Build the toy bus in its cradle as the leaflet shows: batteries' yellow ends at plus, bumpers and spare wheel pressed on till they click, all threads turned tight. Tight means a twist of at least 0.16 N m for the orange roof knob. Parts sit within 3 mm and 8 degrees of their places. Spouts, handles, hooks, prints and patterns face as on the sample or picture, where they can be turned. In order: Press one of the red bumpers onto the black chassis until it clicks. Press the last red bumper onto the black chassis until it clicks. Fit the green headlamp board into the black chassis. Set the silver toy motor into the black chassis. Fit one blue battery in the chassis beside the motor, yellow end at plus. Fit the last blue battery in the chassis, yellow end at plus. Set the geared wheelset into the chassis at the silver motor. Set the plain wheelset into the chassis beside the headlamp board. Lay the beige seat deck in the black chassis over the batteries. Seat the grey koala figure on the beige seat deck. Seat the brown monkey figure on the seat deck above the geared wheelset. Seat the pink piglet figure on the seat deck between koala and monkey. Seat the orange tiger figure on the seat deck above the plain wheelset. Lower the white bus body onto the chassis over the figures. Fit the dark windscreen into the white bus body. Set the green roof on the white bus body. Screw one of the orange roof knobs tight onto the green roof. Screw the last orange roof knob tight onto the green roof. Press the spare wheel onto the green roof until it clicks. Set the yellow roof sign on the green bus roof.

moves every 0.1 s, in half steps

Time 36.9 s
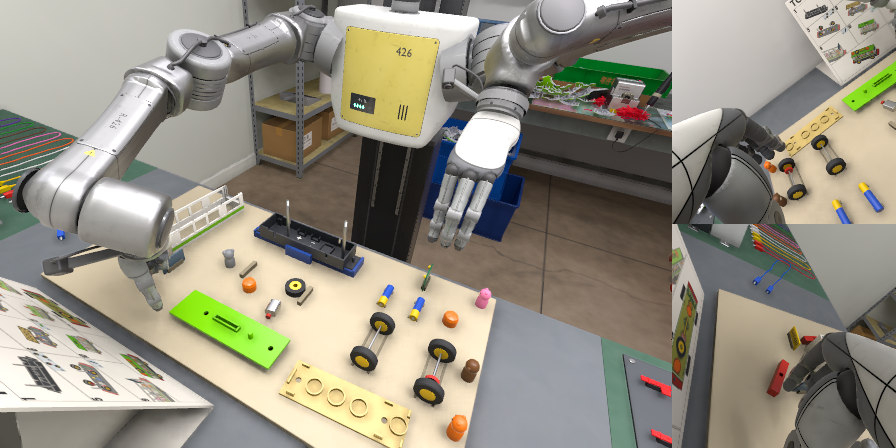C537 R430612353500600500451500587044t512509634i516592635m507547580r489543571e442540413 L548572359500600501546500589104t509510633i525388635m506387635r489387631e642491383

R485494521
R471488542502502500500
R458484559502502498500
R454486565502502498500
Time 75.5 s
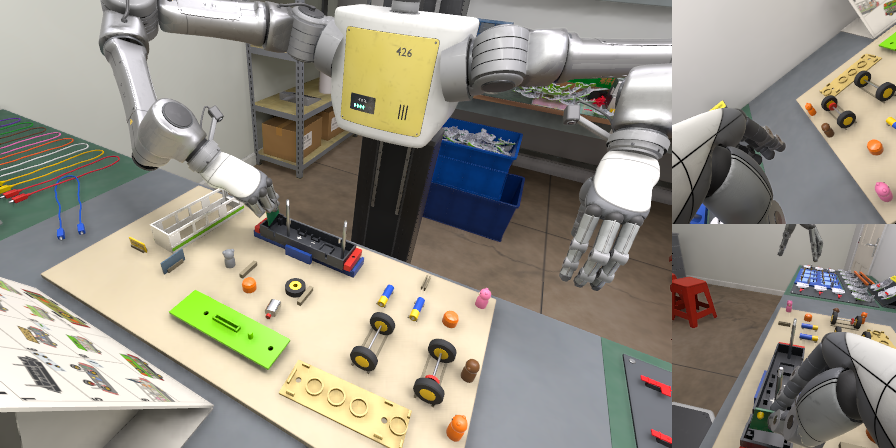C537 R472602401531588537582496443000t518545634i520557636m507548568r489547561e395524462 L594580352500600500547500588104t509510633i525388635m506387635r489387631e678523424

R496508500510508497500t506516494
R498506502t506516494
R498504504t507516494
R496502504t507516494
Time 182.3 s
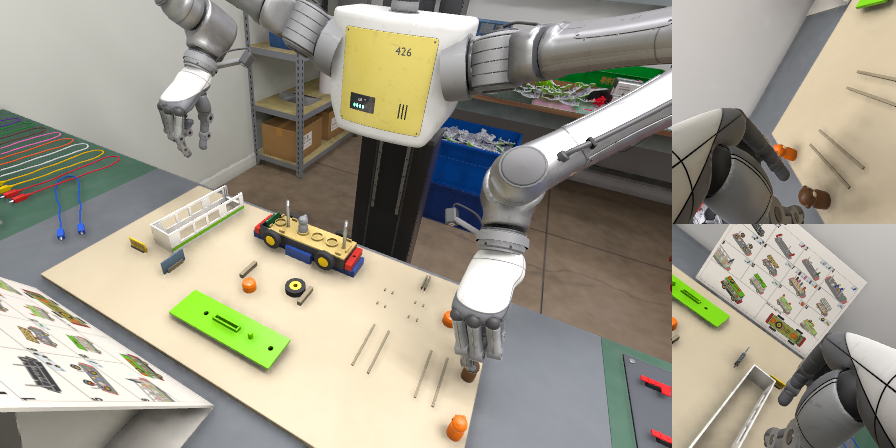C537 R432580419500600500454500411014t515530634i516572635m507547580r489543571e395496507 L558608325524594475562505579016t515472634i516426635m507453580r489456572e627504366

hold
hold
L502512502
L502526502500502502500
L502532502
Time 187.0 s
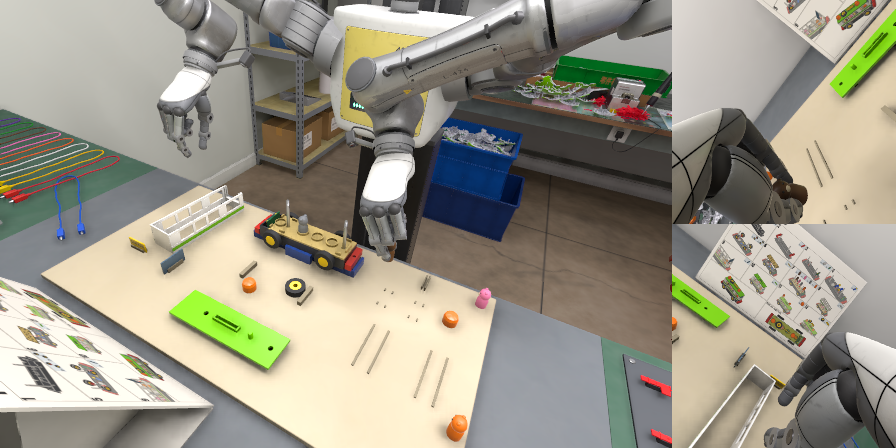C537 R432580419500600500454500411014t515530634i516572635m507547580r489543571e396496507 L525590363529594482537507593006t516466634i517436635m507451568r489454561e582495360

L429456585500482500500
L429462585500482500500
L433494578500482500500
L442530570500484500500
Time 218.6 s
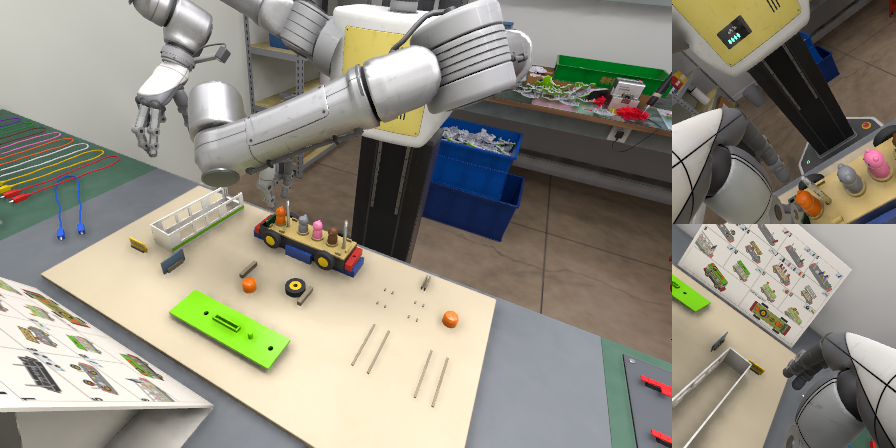C537 R419580426500600500454500411102t509491633i524612635m506607636r489543571e396502525 L477596401503600505458506409012t515470634i516429635m507453580r489457571e540520364

hold
Rt501504501i500498501m501496501 L504494502
Rt501508501i500495501m500490500 L510476497500508500500
Rt502510501i500492500m500488500 L518456493500520500500
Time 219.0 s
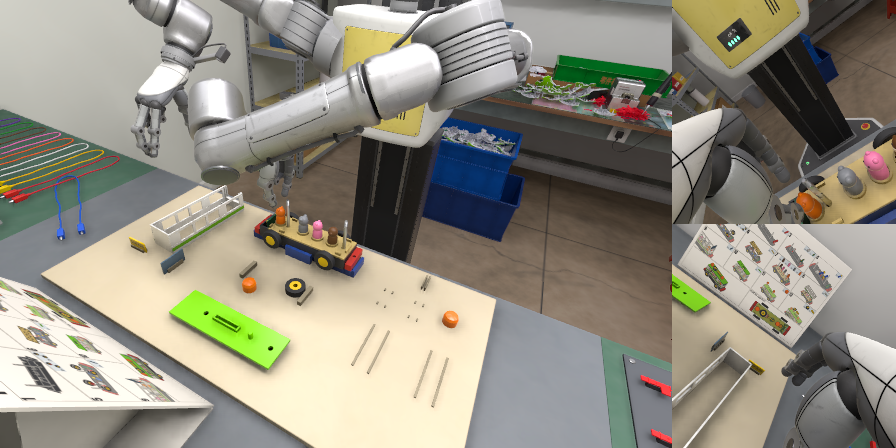C537 R419580426500600500454500411097t509494634i525609636m507606636r489543571e396502525 L477594401503600505456506410012t515470634i516429635m507453580r489457571e540519364

Rt502510500i500490500m500490500 L537456482500546500500
R504500500500502502500t502510500i500490499m500495500 L558466468498572500500
R508506496500516502500t501503500i500496500m500495500 L570476462498586500500
R513512489500532500500t501504500i500496500e494476434 L574484459500590500500e506462508
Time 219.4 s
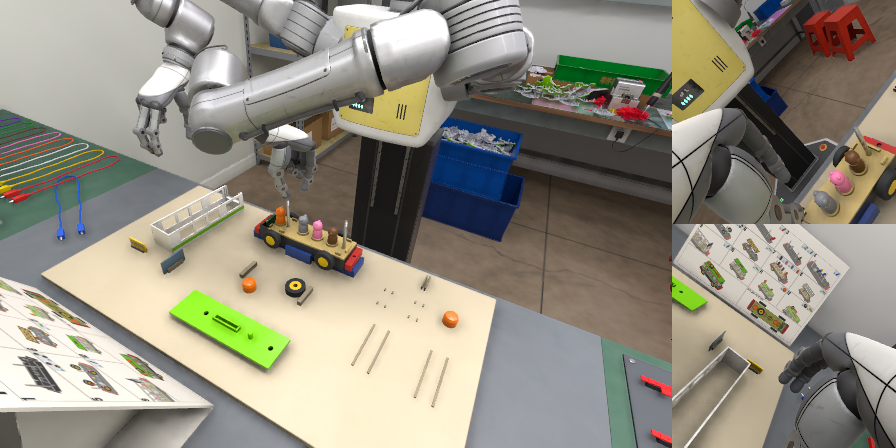C537 R419581426500600500449500414075t511506634i525598635m507597635r489543571e396502522 L488586395504600502420504440012t515470634i516429635m507453580r489457571e541512365

R519520481500550500500t500501500i500499500m500499500e494466396 L574486459500592500500
R523526477500566502500t500506500i500496500m500499500r500500499 L574486459498592500500e524446507
R524532474500576502500t500501500i500498500r500500501 L574488457498592500500e531436510
R526534472500580502500t500502500m500498500r500499500 L574486459498592500500e544440505
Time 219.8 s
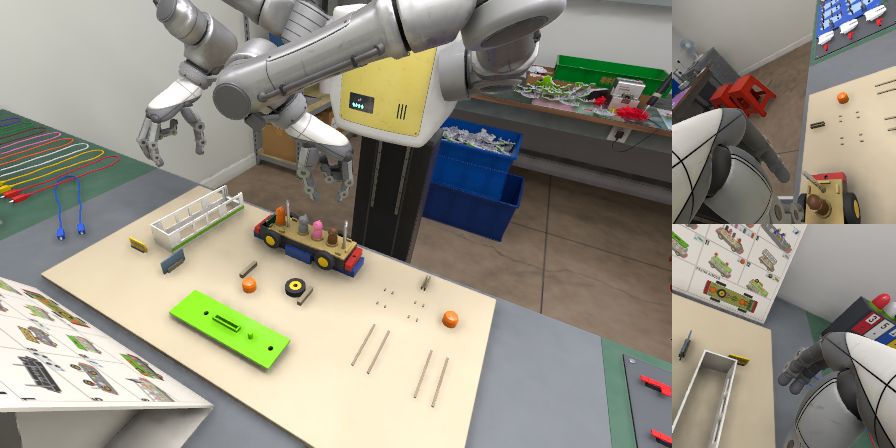C537 R423587421501600500416500445069t512509634i525595635m507594635r489543571e396495495 L503584386502600500400502504012t515470634i516429635m507453580r489457571e548500366

R526536472500582504500t500499500m500499500r500500501 L574486459500592500500e562452496
R528536470502582504500t500499500 L576486459500592500500e578458493
R528536470502582502500m500501500 L576486459500594500500
R526536472500582502500 L574486459500594500500
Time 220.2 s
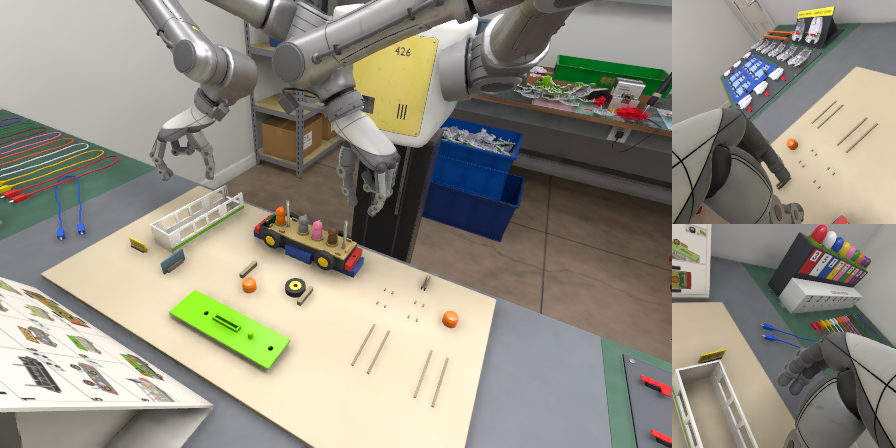C537 R428595415499600500400499504070t512508634i525595635m507594635r489543572e402499463 L519581376501600499426501567012t515470634i516429635m507453580r489457571e566490364

R525536476500574502500 L574484461500592500500
R521536481502564500500 L574486461500590500500
R515534487500544500500 L574486461500590500500
R509530491500524500500 L574486461500590500500
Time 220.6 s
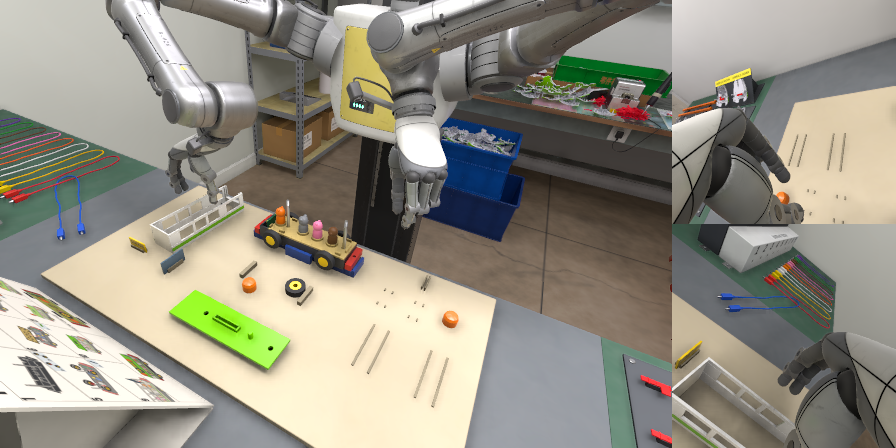C537 R432603410499600501413498549070t512508634i525595635m507594635r489543572e406509449 L534579367500600500486500599012t515470634i516429635m507453580r489457571e601487365

R506518498500510500500 L570488464500586500500
L562492466500578500500
L543504477500556500500
L523518487500530500500
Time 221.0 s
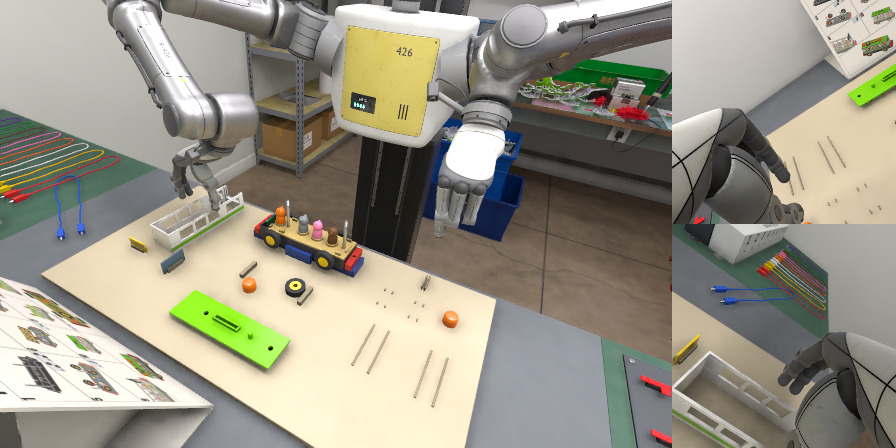C537 R433605410499600502415498553070t512508634i525595635m507594635r489543572e406511447 L547578360500600500541500591012t515470634i516429635m507453580r489457571e638495377

L508516494500514500500
hold
hold
hold
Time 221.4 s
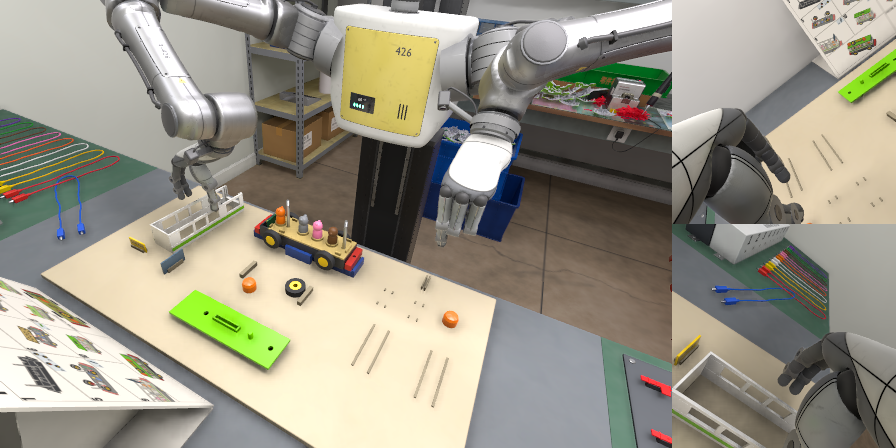C537 R433605409499600502415498553070t512508634i525595635m507594635r489543572e406511447 L548580359500600500547500588012t515470634i516429635m507453580r489457571e641497378

hold
hold
L498498502
L496498504
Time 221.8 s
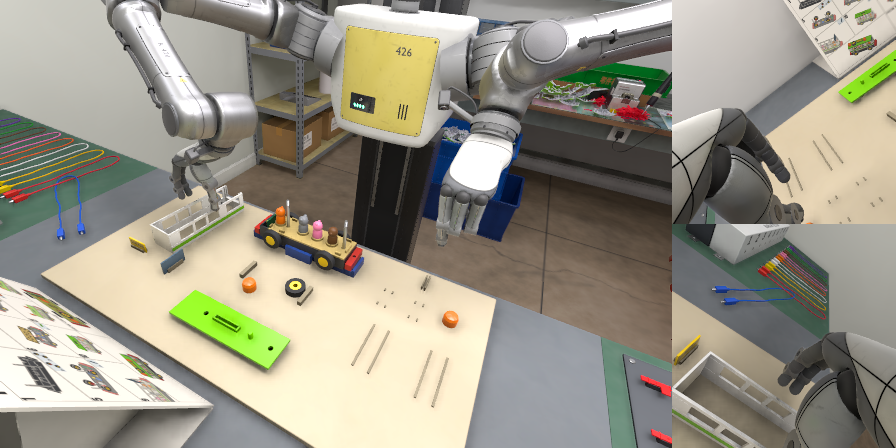C537 R433605409499600502415498553070t512508634i525595635m507594635r489543572e406511447 L548580359500600500546500589012t515470634i516429635m507453580r489457571e641497378

hold
hold
hold
R498512502e504504494
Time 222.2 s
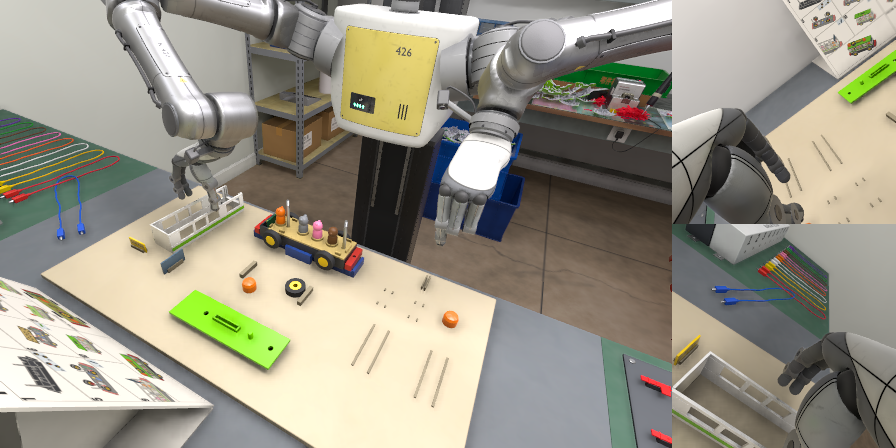C537 R433605409499600502415498553070t512508634i525595635m507594635r489543572e406511447 L547580359500600500546500589012t515470634i516429635m507453580r489457571e641497378

R498528502498500500500
R498532502
R498530502
R500528504
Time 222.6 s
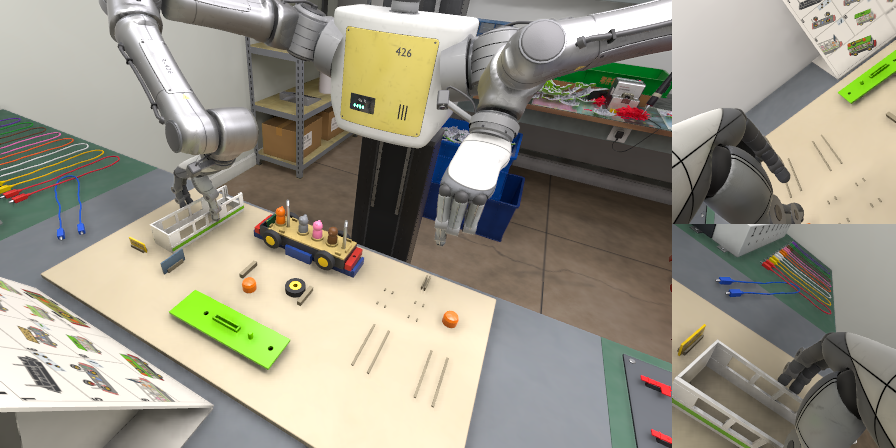C537 R432613409499600501415498553070t512508634i525595635m507594635r489543572e407515445 L547580359500600500546500589012t515470634i516429635m507453580r489457571e641497378

R500526504
R500522502
R500520502
R500512502
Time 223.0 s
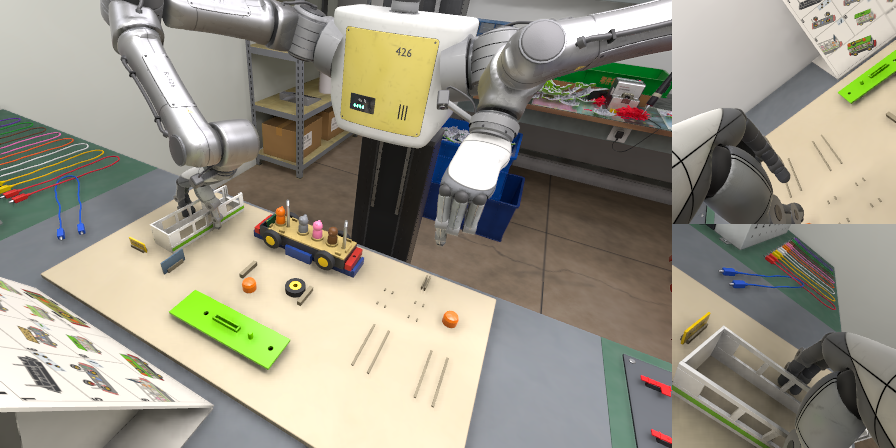C537 R432618410499600501415498553070t512508634i525595635m507594635r489543572e407518443 L547580359500600500546500589012t515470634i516429635m507453580r489457571e641497378

R498504502
Rr500500499
hold
Rt500501500i500499500m500498500
Rt501504500i500495500m500495500
Rm500495500
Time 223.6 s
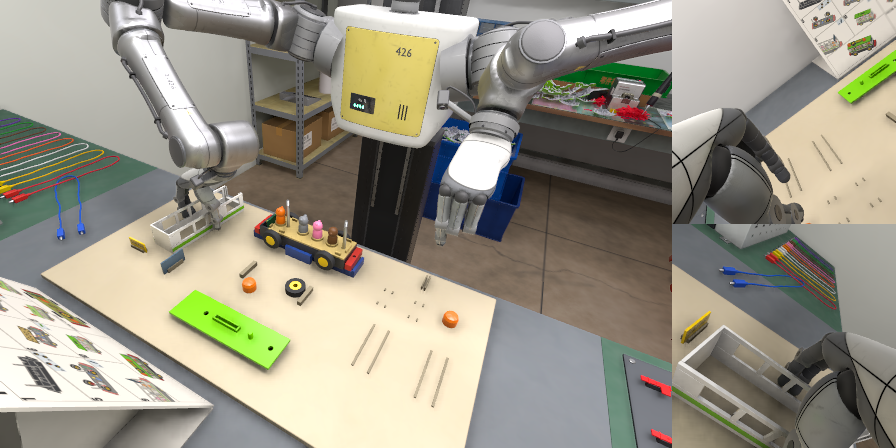C537 R432618409499600501415498553067t512509634i525593635m507592635r489543571e407519443 L547580359500600500546500589012t515470634i516429635m507453580r489457571e641497378

Rt501504500i500495500m500495500
Rt501504500i500495500m500495500
Rt501504500i500495500m500495500
Rt501504500i500495500m500495500
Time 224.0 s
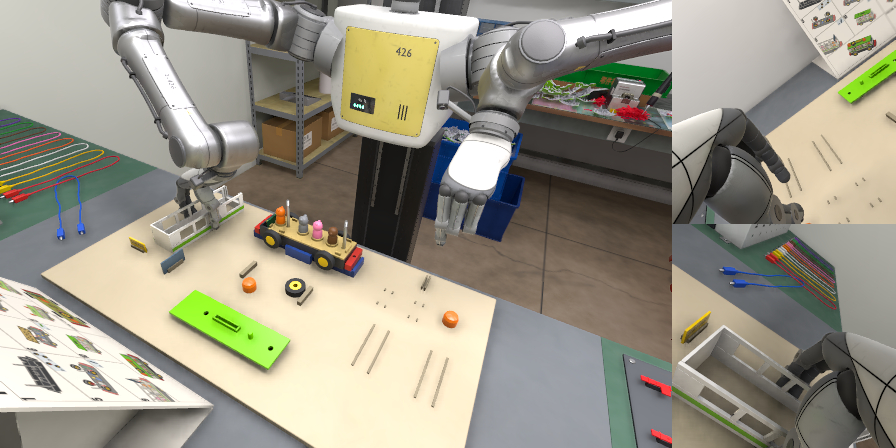C537 R432618409499600501415498553056t513514634i525586636m507586636r489543571e407519443 L547580359500600500546500589012t515470634i516429635m507453580r489457571e641497378

Rt500499500i500495500m500499500
Rt500502500i500499500m500499500
Rt500508500i500498500m500497499r500500499
Rt501513499i500497500m500495499r500500497
Rt501513498i500496499
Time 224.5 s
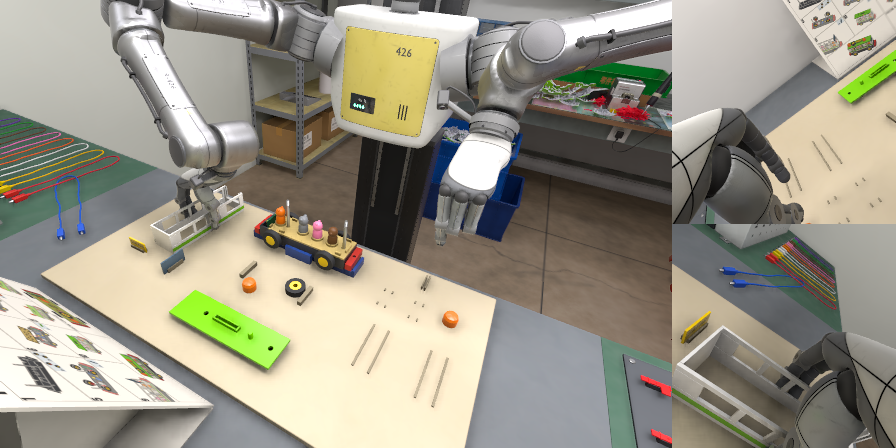C537 R432618409499600501415498553054t513514634i525585636m507585635r489543570e407519443 L547580359500600500546500589012t515470634i516429635m507453580r489457571e641497378

Rt501513498i500494499m500493498r500500497
Rt501512498i499493499r500500497
Rt501512499r500500497
Rt501512499r500500497
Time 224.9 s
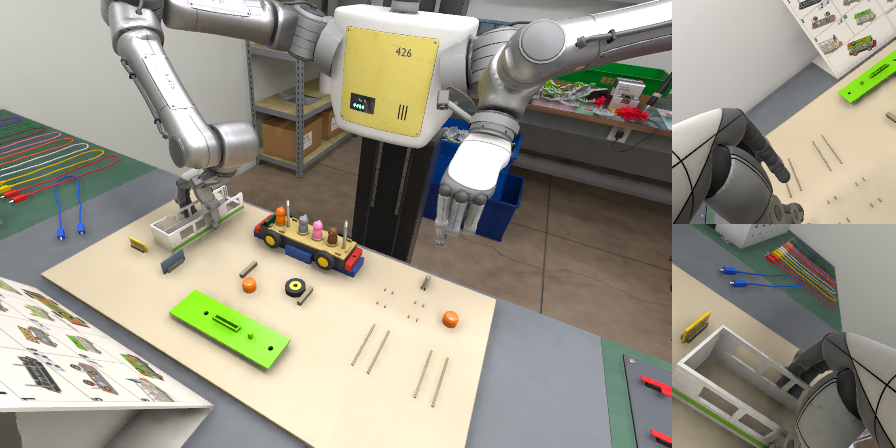C537 R432618409499600501415498553054t513515634i525584635m507585635r489543565e407519443 L547580359500600500546500589012t515470634i516429635m507453580r489457571e641497378

Rt501513499r500501497
R500494502t501513499r500501497
R502474502500498500500t501513499r500501497
R508452500500494500500t501513499r500501498
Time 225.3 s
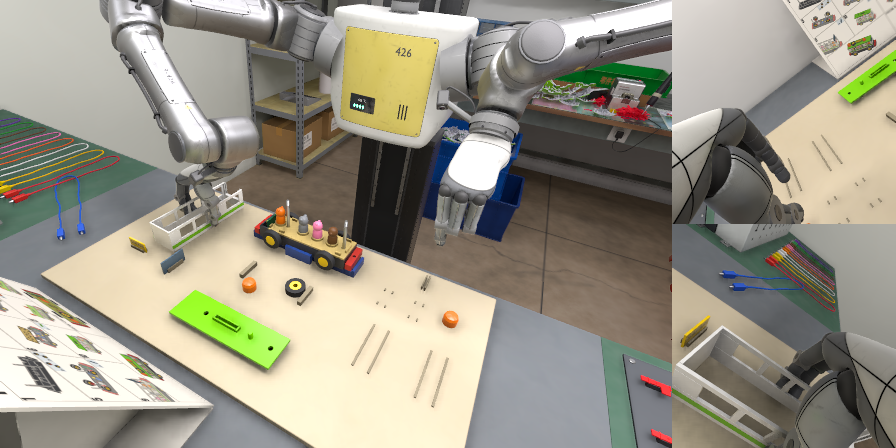C537 R433614409499600501415499552053t513515634i525584635m507584635r489545562e407517444 L547580359500600500546500589012t515470634i516429635m507453580r489457571e641497378

R532436494500476500500t501513499
R559428486500454500500t501513498r500502499
R583432481500436500500t501513498
R597440478500426500500t501513498e552444465
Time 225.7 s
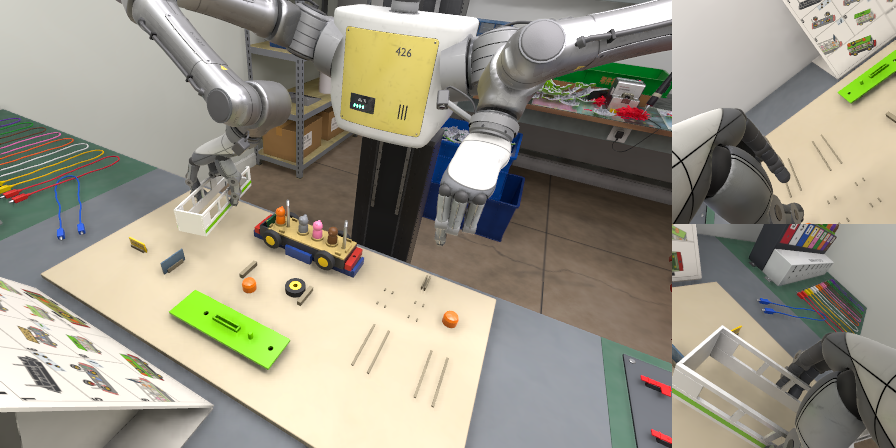C537 R447600406499600500401499516053t513515634i525584635m507584635r489547560e412507442 L547580359500600500546500589012t515470634i516429635m507453580r489457571e641497378

R601446476500422500500t501513499
R601446476500420500500t501513499
R599446476500420500500t501513499
R599444476498420498500t501513499m499494499
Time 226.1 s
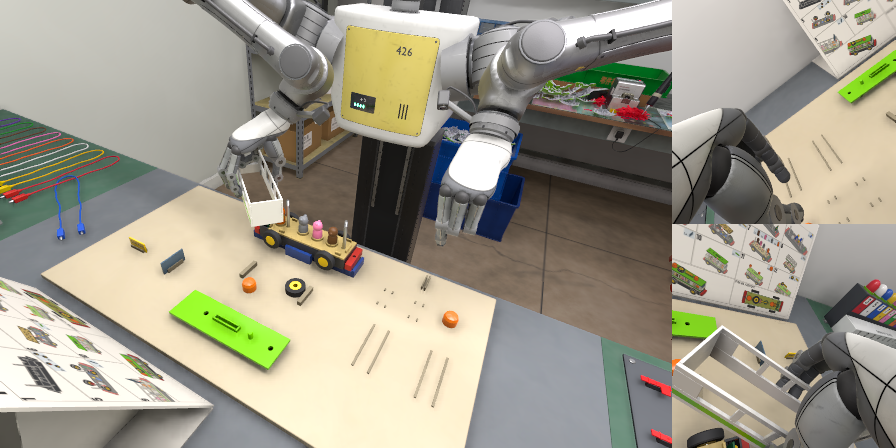C537 R466590400498600500407498464053t513515634i525584635m507584635r489547560e424495436 L548580359500600500546500589012t515470634i516429635m507453580r489457571e640497378

R601446476500420498500t501513499
R599456478500422498500t501513499e526466500
R585496479500430498500t501513499e521494487
R567542482498444496500t501513499e516528469
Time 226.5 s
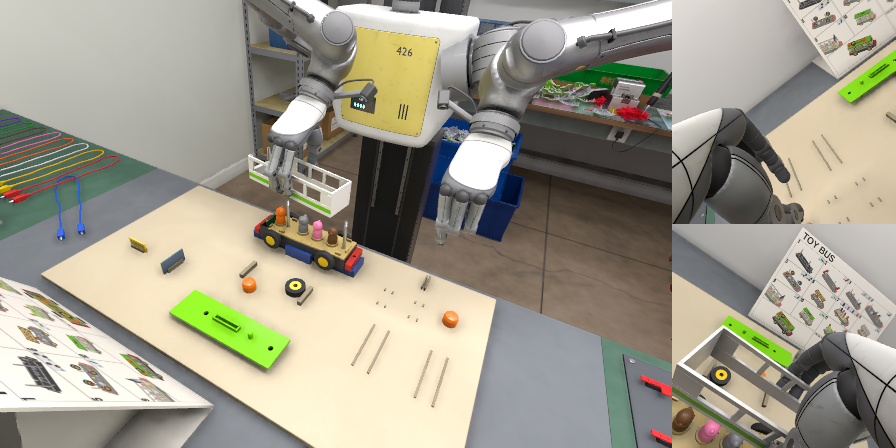C537 R487583395498600499441498419054t513515634i525584635m506585635r489547560e431489434 L548580359500600500546500589012t515470634i516429635m507453580r489457571e640497378

R538576492500468496500t501513499
R512588499t501513498
R500574502t501513498
R498550502t500513498
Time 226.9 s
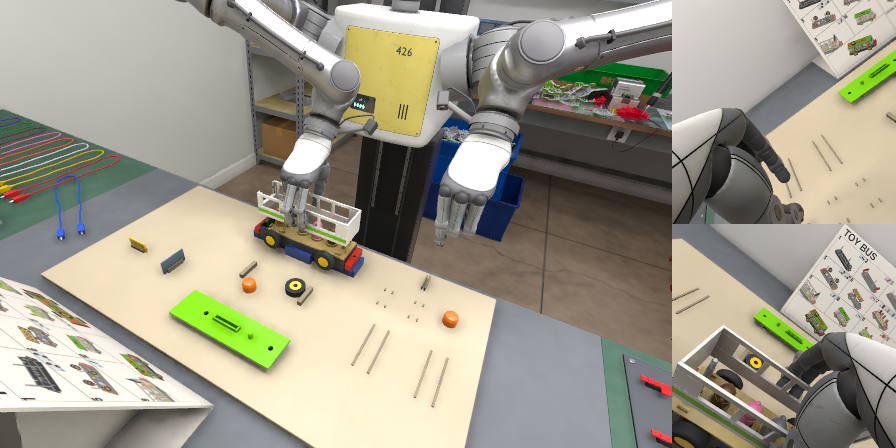C537 R492599394499600499454499411053t513515634i525584635m506585635r489547560e434501425 L547580359500600500546500589012t515470634i516429635m507453580r489457571e640497378

R498524504t500513499
Rt500513499
R498500504498500500500t500513499
Rt500513499
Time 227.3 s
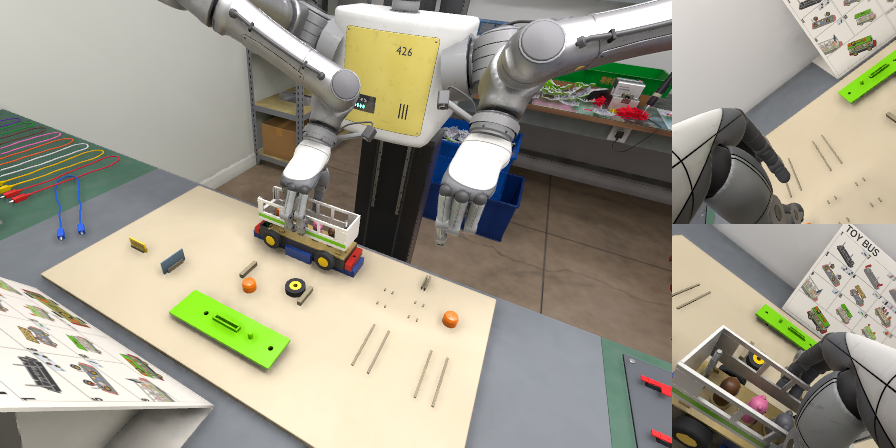C537 R492603394500600498453498412054t513515634i525584635m506585635r489547560e434503424 L548580359500600500546500589012t515470634i516429635m507453580r489457571e640497378

Rt500513498
Rt500513498
Rt500513498
Rt500513499
R498496502t500513499
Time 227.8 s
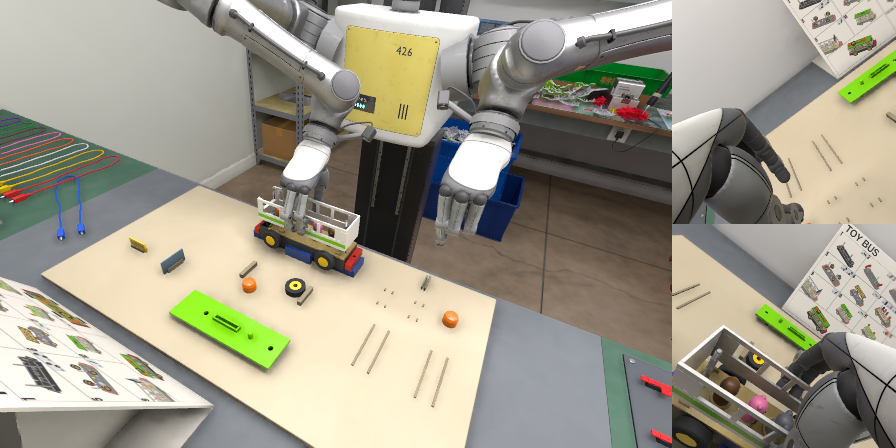C537 R492603394500600498453498412054t513515634i525584635m506585635r489547560e434503424 L548580359500600500546500589012t515470634i516429635m507453580r489457571e640497378

Rt500513499
Rt500513498
Rt500513498
Rt500513498
R500502506494500502500t500513499
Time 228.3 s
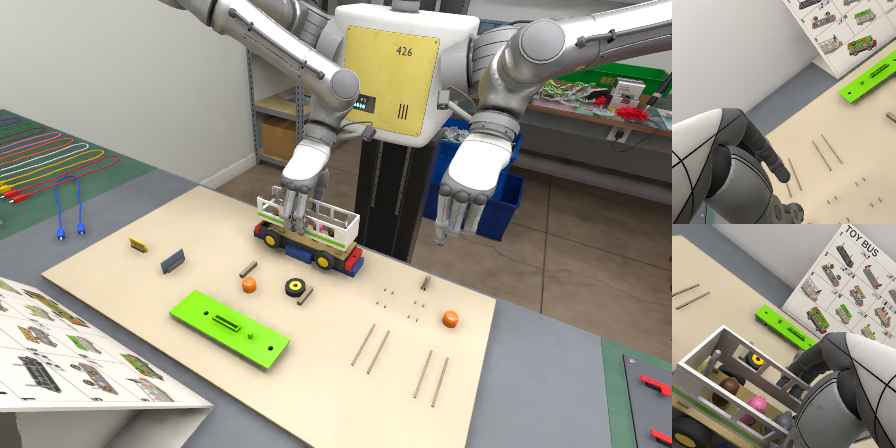C537 R492602394500600498453498412053t513515634i525584635m506585635r489547560e434503424 L548580359500600500546500589012t515470634i516429635m507453580r489457571e640497378

R503508510486500507500t500513499
R505512510484500507500t499513499
R504512508490500505500t499513498m500494499
R500510502t499513498
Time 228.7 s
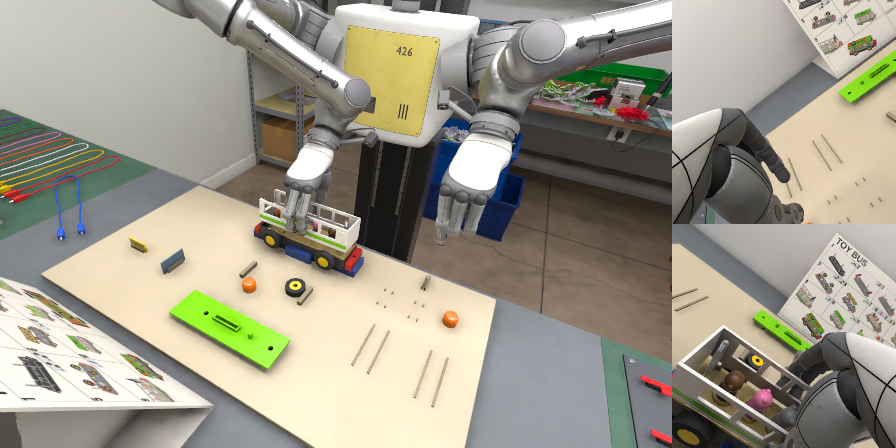C537 R493605395496599490454489412054t513515634i525584635m506585635r489547560e438506420 L548580359500600500546500589012t515470634i516429635m507453580r489457571e640497378

R496504500t499513498
R496502498504500498500t499513499
R496502498510500495500t499513499
R498504498514500493500t499513499
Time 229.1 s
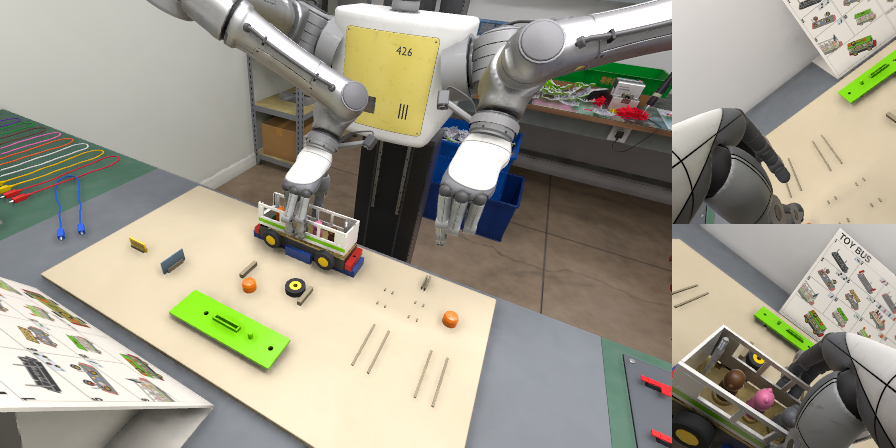C537 R492606394497600493454492412054t513515634i525584635m507585635r489547560e437507421 L547580359500600500546500589012t515470634i516429635m507453580r489457571e640497378

R498504500512500493500t499513498
R498502500506500496500t499513498
R500500502t499513498
Rt499513499
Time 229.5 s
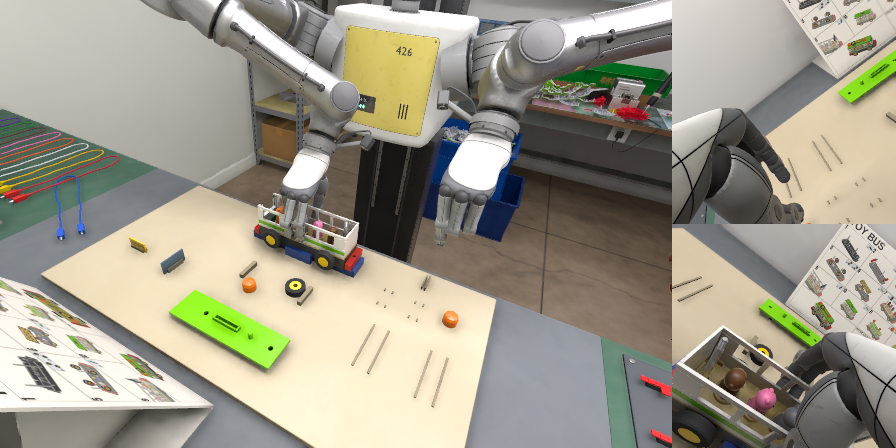C537 R492607394500600498453499412053t513515634i525584635m507585635r489547560e434507422 L548580359500600500546500589012t515470634i516429635m507453580r489457571e640497378

Rt499513499
Rt499513499
Rt499506500i500497500m500497500
Rt500500499i500500501m500499500
Rt500499500i500501500m500501500
hold
Ri500501499m500501500
Rt500499500i500502500m500502500
Rt499496500i500505500m500505500
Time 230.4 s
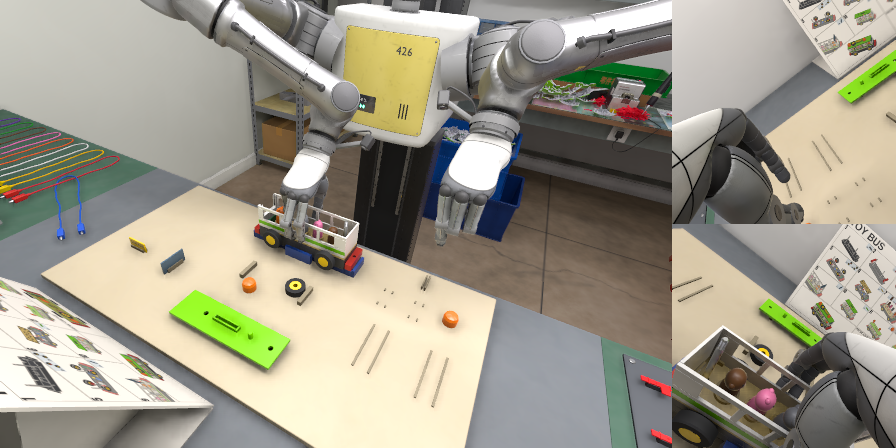C537 R492607394500600498453499412058t512512634i525587635m507587635r489547560e434507422 L548580359500600500546500589012t515470634i516429635m507453580r489457571e640497378

Rt499493500i500508500m500508500r500498505
Rt499495500r500497507
Rt500498500r500497507
Rr500499503
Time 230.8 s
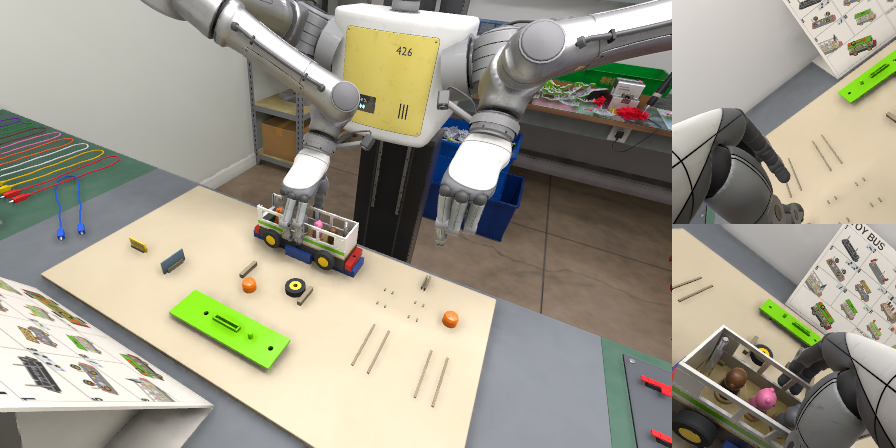C537 R492607394500600498453499412071t511507634i525594635m507594635r489543567e434507422 L548580359500600500546500589012t515470634i516429635m507453580r489457571e640497378

Rr500500503
Rr500500504
Rr500500504
Rr500500504
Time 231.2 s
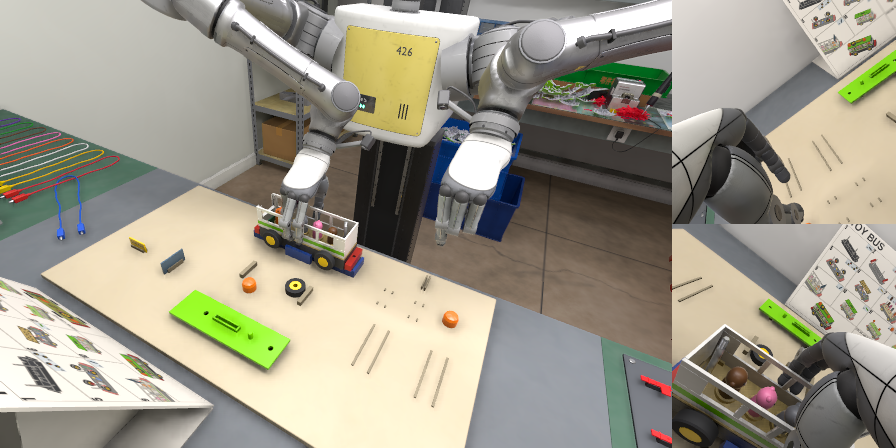C537 R492607394500600498453498412071t511507634i525594635m507594635r489543571e434507422 L548580359500600500546500589012t515470634i516429635m507453580r489457571e640497378

Rr500501503
R498490502
R498474502
R500460504r500500499
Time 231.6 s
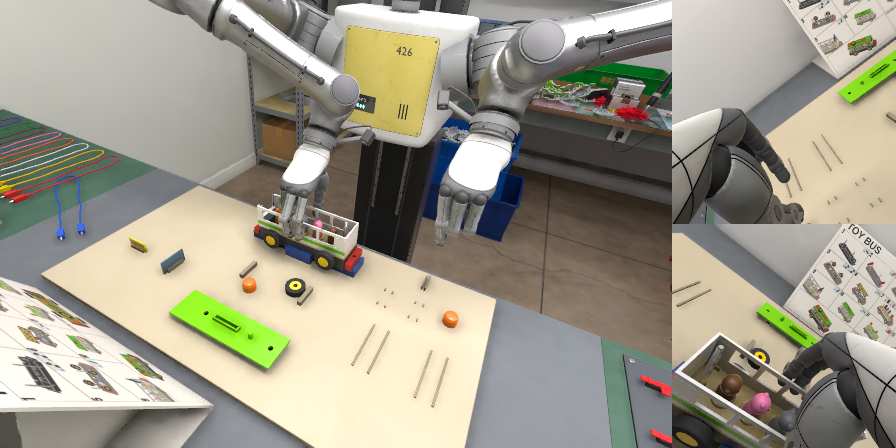C537 R492605393500600498453498412071t511507634i525594635m507594635r489544574e434505423 L548580359500600500546500589012t515470634i516429635m507453580r489457571e640497378

R500456504r500500498
R500456502
R498458502
R498468502
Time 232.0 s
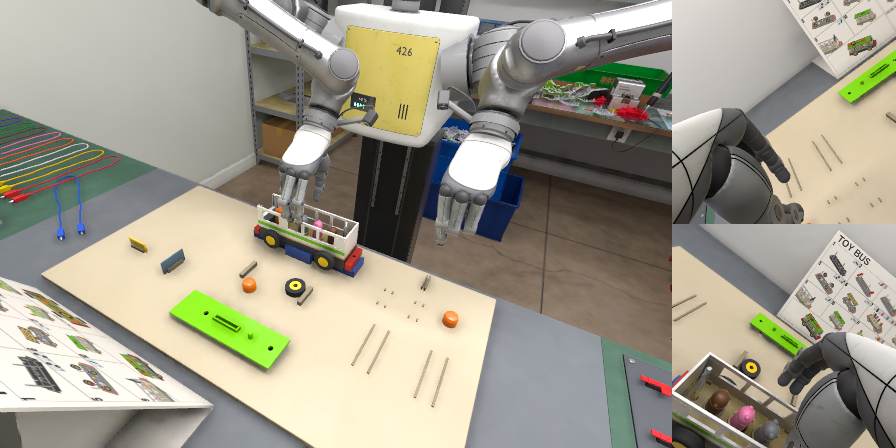C537 R492594394500600498453498411071t511507634i525594635m507594635r489544572e432498427 L548580359500600500546500589012t515470634i516429635m507453580r489457571e640497378

R500484502e498486508
R500494502e500492504
hold
hold
Ri500501500m500499500
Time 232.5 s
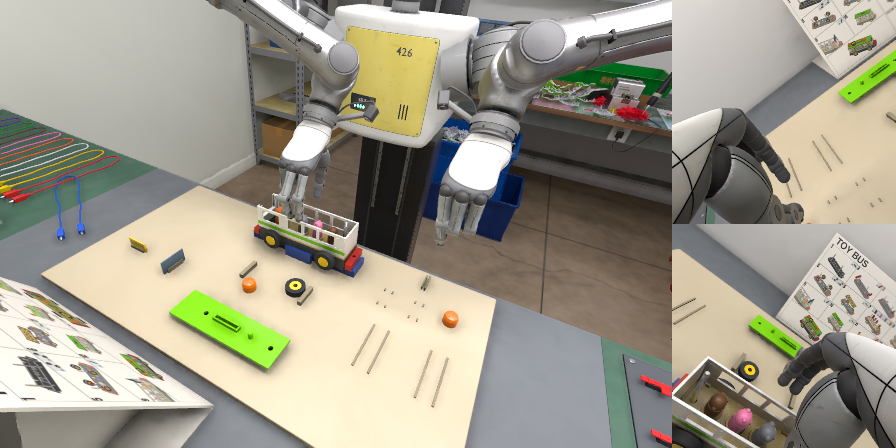C537 R492593394500600498453499411071t511507634i525594635m507594635r489544572e433496428 L548580359500600500546500589012t515470634i516429635m507453580r489457571e641497378

Rt499496501i498506501m499487496
Rt498490501i494512501m499463478
Rt498486499i493515499m499458459
Rt498488498i493511498m500470456
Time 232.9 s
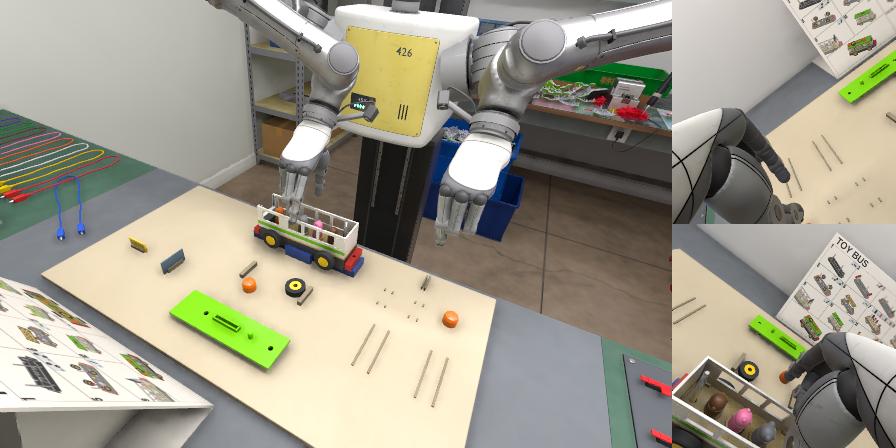C537 R492593394500600498453499412069t510495634i519609635m505553603r489544572e433496428 L548580359500600500546500589012t515470634i516429635m507453580r489457571e641497378

Ri498505498m500491471
Ri498502499m501497486
Rm501499494
hold
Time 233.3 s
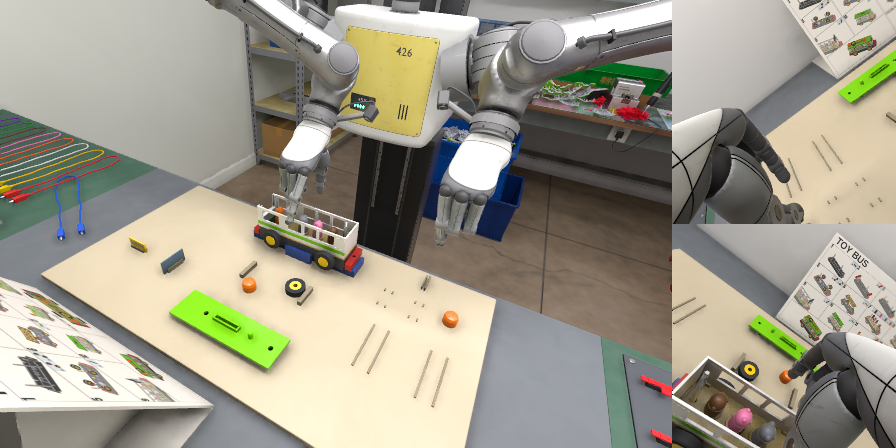C537 R492593394500600498453499412073t509490633i516613634m507547581r489544572e433496428 L548580359500600500546500589012t515470634i516429635m507453580r489457571e641497378

Rm500500498
Rm500500499
hold
R498494502t501505501i500492502
R496482502500502500500t501508501i500489502
R492470500500506500500t502510501i500487501
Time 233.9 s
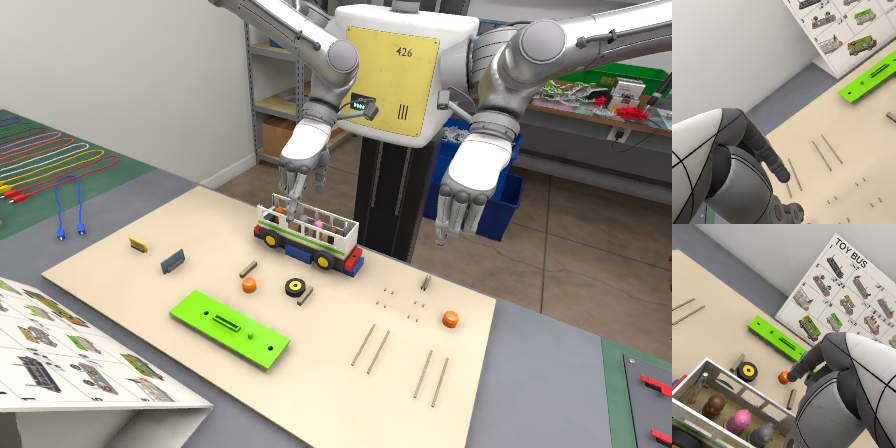C537 R492592394500600498453499412068t509493634i516608635m507547580r489544572e432495429 L548580359500600500546500589012t515470634i516429635m507453580r489457571e641497378

R478466497500514500500t502510500i500489500
R463470492500526500500t502510500i500490500
R449480489498536500500t502510500i500490500
R439492486498542502500t502510500i500490500
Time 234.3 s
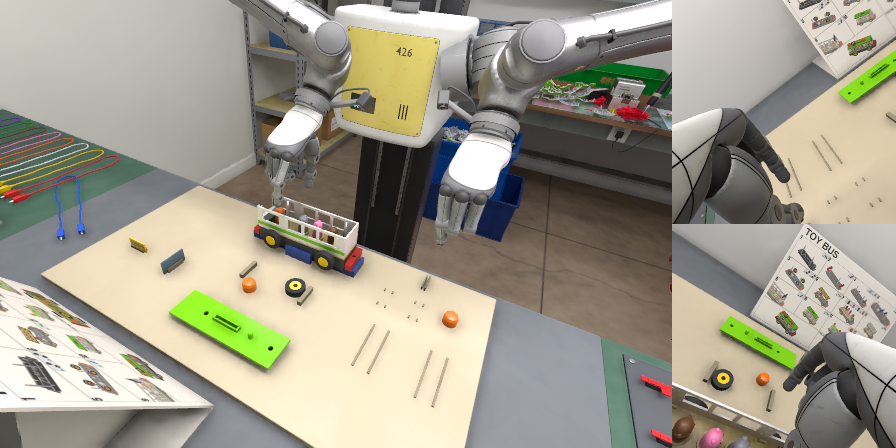C537 R486586392500600498441498419048t511506634i516593636m507547580r489544572e429492433 L548580359500600500546500589012t515470634i516429635m507453580r489457571e641497378

R433510484500548502500t502510500i500490500
R429522482498552502500t502509500i500490500
R427528480498552504500t502509500i500489500
R429528482498552504500t501508500i500489500
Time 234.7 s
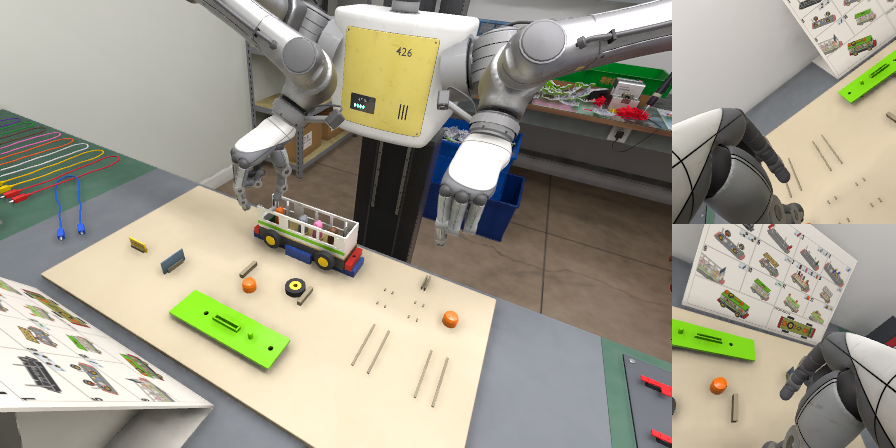C537 R469590387498600498413497450027t513519634i516578636m507547580r489544572e426497433 L548580359500600500546500589012t515470634i516429635m507453580r489457571e641497378

R429526482498550504500t501508500i500489500e493528490
R429526482498550502500t501508500i500493499e492528493
R429528482500552502500t502510500i500495499
R427528482500552504500t500501499i501495499
